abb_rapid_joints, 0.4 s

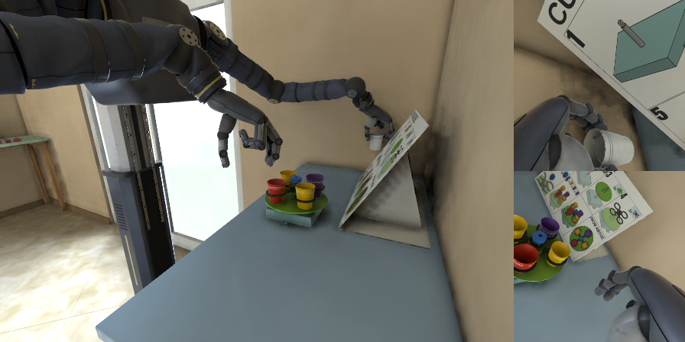R joints 55 52 -75 137 39 -71 49, 394 -97 212, 0 -1 -100, 82 58 -1, 70, tips 15 4 124, 24 89 125, 6 89 125, -10 40 66, -21 39 60. L joints 33 53 -29 78 25 -67 24, 592 547 153, -11 34 -94, -95 -31 0, 40, tips 15 -19 124, 24 -74 125, 7 -74 125, -10 -41 57, -21 -40 52. Torso joints 801. Base. Camera 634 -495 336, -46 83 -30, 88 47 -4
T_ROB_R: MoveAbsJ [55.4,51.7,-75.1,137.3,39.1,-71.4,49.3], vmax, fine, tool0;
T_ROB_R: g_MoveTo 70.0;
T_ROB_R: Set_thumb [14.8,4.2,124.3];
T_ROB_R: Set_index [24.0,89.0,125.2];
T_ROB_R: Set_middle [6.3,89.5,125.1];
T_ROB_R: Set_ring [-9.8,40.4,66.1];
T_ROB_R: Set_little [-21.3,38.6,59.9];
T_ROB_L: MoveAbsJ [33.4,52.9,-29.4,77.7,24.6,-66.6,24.2], vmax, fine, tool0;
T_ROB_L: g_MoveTo 39.5;
T_ROB_L: Set_thumb [15.0,-19.4,124.3];
T_ROB_L: Set_index [24.0,-73.6,125.4];
T_ROB_L: Set_middle [6.5,-74.2,125.1];
T_ROB_L: Set_ring [-9.5,-40.8,57.1];
T_ROB_L: Set_little [-21.4,-40.4,51.8];
Set_torso [801.2];
Set_base [0.0,0.0,0.0];

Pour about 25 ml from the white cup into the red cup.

T_ROB_R: MoveAbsJ [60.0,70.3,-73.0,132.8,68.5,-52.1,11.6], vmax, fine, tool0;
T_ROB_R: g_MoveTo 70.2;
T_ROB_R: Set_thumb [14.8,4.1,124.3];
T_ROB_R: Set_index [24.0,89.2,125.2];
T_ROB_R: Set_middle [6.3,89.7,125.1];
T_ROB_R: Set_ring [-9.8,40.5,66.2];
T_ROB_R: Set_little [-21.1,38.6,59.9];
T_ROB_L: MoveAbsJ [28.5,57.0,-27.6,92.8,28.6,-71.9,25.8], vmax, fine, tool0;
T_ROB_L: g_MoveTo 24.5;
T_ROB_L: Set_thumb [16.0,-31.4,122.3];
T_ROB_L: Set_index [23.4,-67.8,124.4];
T_ROB_L: Set_middle [5.5,-68.2,124.1];
T_ROB_L: Set_ring [-10.1,-43.3,55.6];
T_ROB_L: Set_little [-21.5,-41.7,50.6];
